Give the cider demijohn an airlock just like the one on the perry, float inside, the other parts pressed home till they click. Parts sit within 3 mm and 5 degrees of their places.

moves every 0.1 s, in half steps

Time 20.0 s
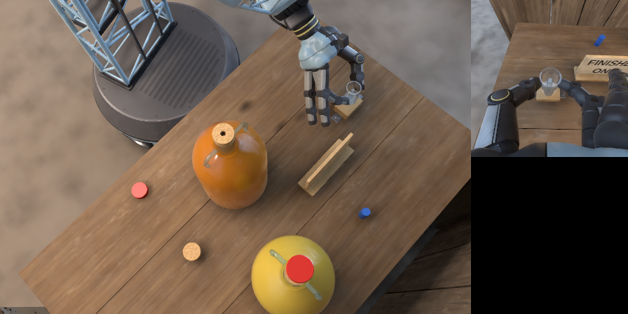C571 R553737372557559443429500429028t500473675i530611668m500525677r470610668e469603362

R495430496i500492505r500492505e473436508
R487418490i500492505r500492505
R476408484500502500500i500492505r500493504
R466404477
R457404474500504500500
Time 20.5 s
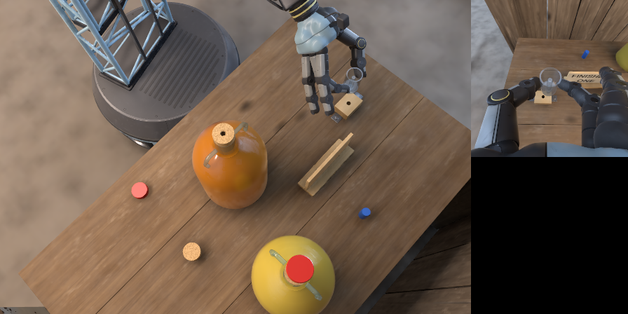C571 R548716369557559442428500430028t500473675i530599675m500525677r470599675e459581365

R449406466500504500500
R445410465500504500500r500498500
R443412464500504500500e419406538
R440414462500506500500i500500499r500498501e417410544
R437418459500506500500r500498501
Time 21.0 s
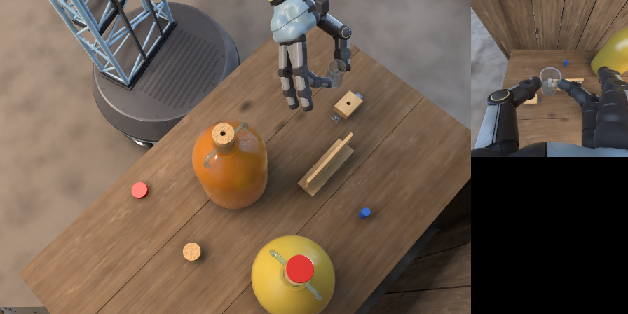C571 R533692360554559440425500433028t500473675i530598676m500525677r470597675e438555375

R435422458500504500500
R433424457500504500500i500497501
R429426456500506500500
R428430455
R425434452500504500500
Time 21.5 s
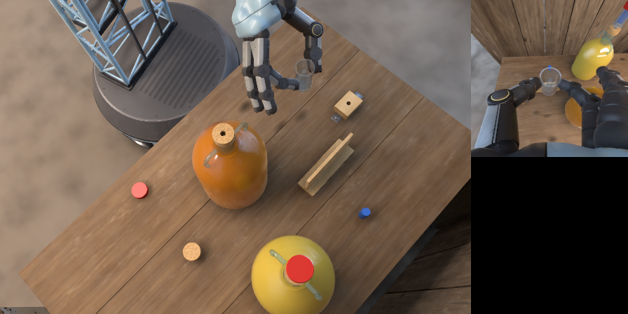C571 R515672349551559438423500437028t500473675i530595676m500525677r470595676e418534393

R421440450500506500500
R419448450
R419456450500504500500e444468557
R416470446498504499500e455478546
R416486446498504499500e454492527
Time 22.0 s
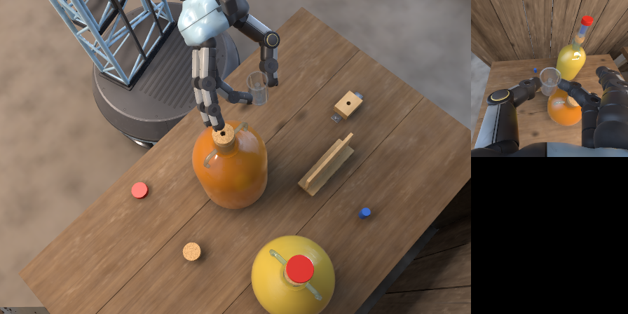C571 R494660335549559436420500440028t500473675i530595676m500525677r470595676e402524410

R426502453e449506503
R438508462500502500500e453512489
R455514473500502500500
R473512482
R487506490
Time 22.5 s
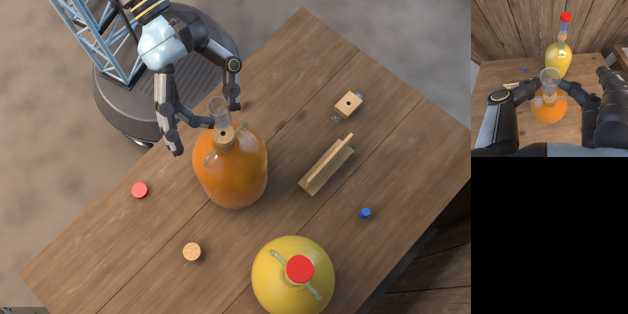C571 R479662326548559435419500441028t500473675i530595676m500525677r470595676e391526408

R494502498
hold
hold
R502508501
R504518502499500502500
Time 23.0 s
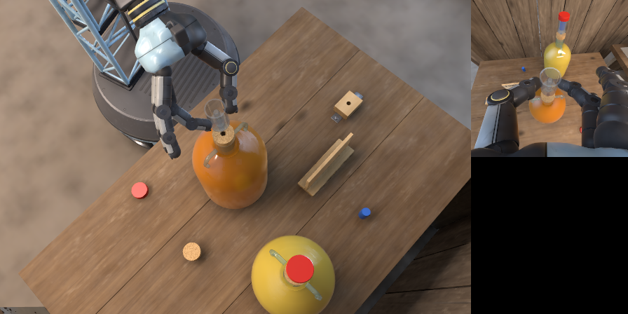C571 R479663326548559435419500441028t500473675i530595676m500525677r470595676e391527407

R502524501
R500524500498500504500
R500520500
R502516501
R500508500
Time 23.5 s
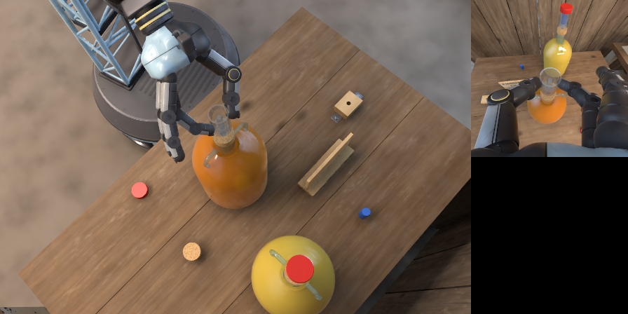C571 R479668326547559434419498441028t500473675i530595676m500525677r470595676e392530402

hold
hold
R500510500
R500520500
R500526500
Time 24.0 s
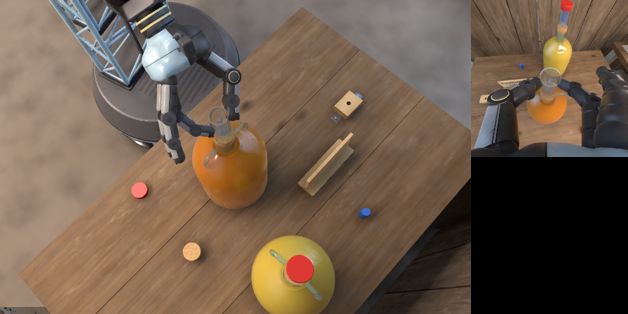C571 R479671326547559434419498441028t500473675i530595676m500525677r470595676e392532399

R500524500
R499518502
R499518502
R500520500
hold
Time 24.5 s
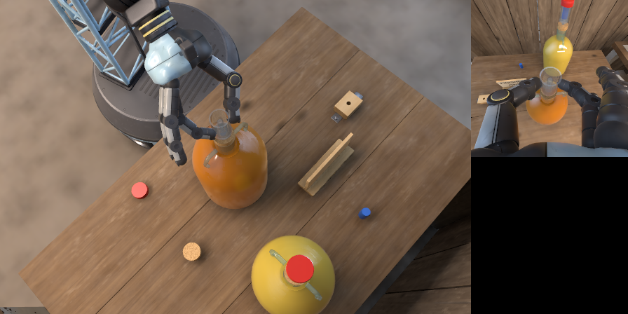C571 R479673326547558434419498441028t500473675i530595676m500525677r470595676e392534396

R500512500
R500506500
R500500500
R500496500
hold
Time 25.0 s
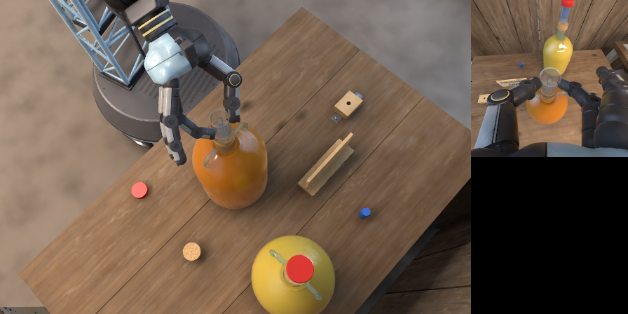C571 R479673326547559434419498441028t500473675i530595676m500525677r470595676e392533397

hold
Rt500522492m500467486
R500500500t500507498m500488497
Rt500499500m500500501
Rm500501500
hold
Rt500500499m500500499
Rt500498500m500502500
Rt500493500i500510495m500507500r500510495
Rt500490500i500519489m500509500r500519490
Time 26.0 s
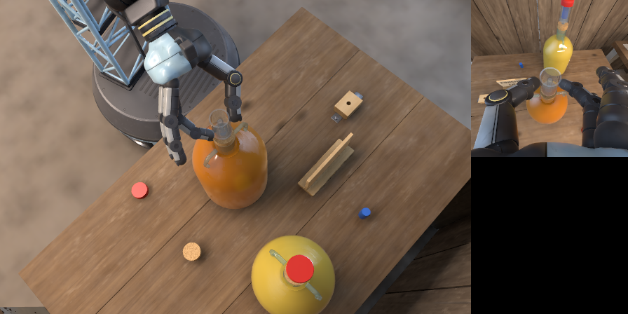C571 R479673326547559434419498441037t500469675i530596675m500529677r470597675e392533397

Rt500492501i500520488m500507501r500523486
Rt500499501i500519487m500500501
R503488499i500513491
R503472497i500508494r500505496
R512456492i500504497m500499500r500505496
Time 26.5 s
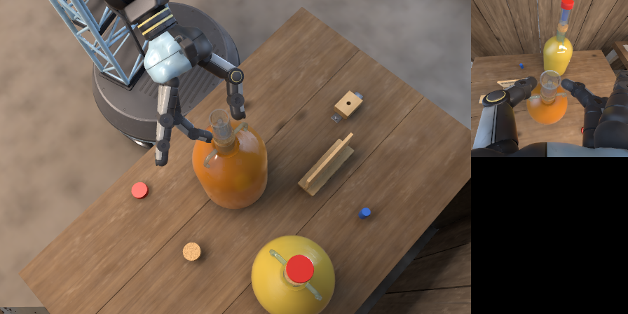C571 R479670326547559434419498441045t500464676i530623658m500533678r470617663e393531400

R525448486502500501500i500501499r500505496
R546462478503498503500i500503498r500505495e533478524
R564484475503496508500i500502498e549494496
R582508469504494510500r500504496e560512470
R597520464505494513500e567526454
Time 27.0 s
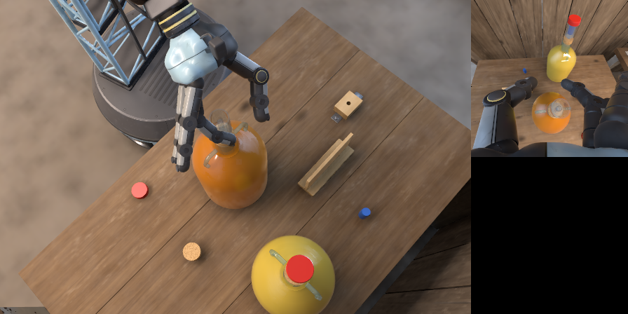C571 R493663320546563437421496439045t500465676i530624657m500533678r470620661e403528402

R602534466505494513500e568538439
R601546470506496511500e564550429
R596560477505496509500e565558427
R587570482504498506500r500505496e574560435
R586576486504498506500e580562442
